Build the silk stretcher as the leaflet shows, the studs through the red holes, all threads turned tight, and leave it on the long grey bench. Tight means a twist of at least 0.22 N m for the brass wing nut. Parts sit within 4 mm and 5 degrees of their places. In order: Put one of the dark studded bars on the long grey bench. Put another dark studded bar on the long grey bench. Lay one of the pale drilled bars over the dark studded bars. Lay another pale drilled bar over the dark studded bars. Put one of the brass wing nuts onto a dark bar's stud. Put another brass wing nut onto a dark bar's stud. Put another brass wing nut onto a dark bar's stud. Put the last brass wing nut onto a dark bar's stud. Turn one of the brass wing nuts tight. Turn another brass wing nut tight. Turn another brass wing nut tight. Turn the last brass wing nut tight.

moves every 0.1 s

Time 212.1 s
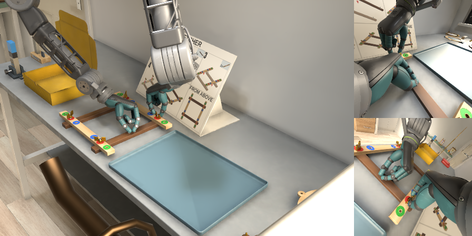C531 R481688579500600500420500560008t513531624i515563626m506544575r490540566e497601489 L461694561523578441406501465000t519461622i517446622m507456573r490459565e371592605

R499500499500523500500t502501500
R499500499500519500500
R499500499500518500500t503501500i499498499
R499501499500519500500t504502500
R498500499500519499500
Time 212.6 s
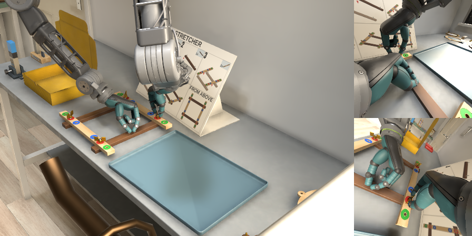C531 R481688579499600500447500585008t513531624i515563625m506544575r490540566e488598483 L461694561523578441406501465000t519461622i517446622m507456573r490459565e371592605

R498500499500518499500e471497492
R497500500500518500500t505502500
R497500500500519500500i500497499
R498500500500519500500t506502500i500497500
R498501500500519500500
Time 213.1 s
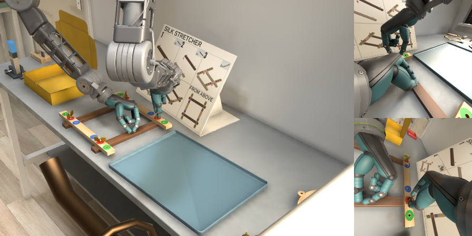C531 R481688579500600500478500598008t513530625i515563626m506544575r490540566e472597480 L461694561523578441406501465000t519461622i517446622m507456573r490459565e371592605

R497501500500519500500t507503500
R497501500500519500500
R498501500500518500500i500498499
R497501499500511500500t509504499
Rt509505499
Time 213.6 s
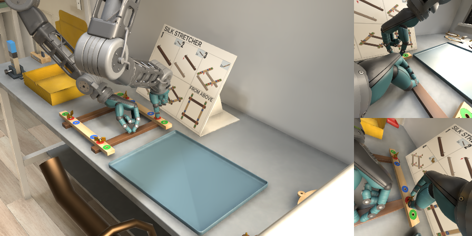C531 R481688579500600500505500600008t512530625i516563626m506544575r490540566e455594483 L461694561523578441406501465000t519461622i517446622m507456573r490459565e371592605

hold
Rt510504499
R497501500500502500500t510505499
R497501501500507500500t511505499
R497500501500511501500i499497499
R497500501500514501500t511505499
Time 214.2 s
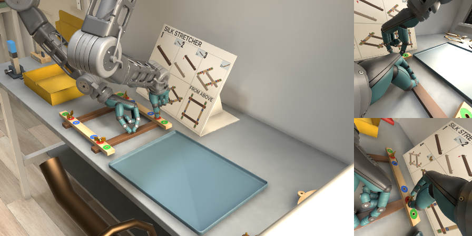C531 R481688580500600500513500599008t513530624i516563625m506544575r490540566e449593485 L461694561523578441406501465000t519461622i517446622m507456573r490459565e370592605

R497501501500515500500t512505499
R497501501500515500500e471492516
R497500501499514500500t513506499e477493514
R499500500500495500500e507502496
hold
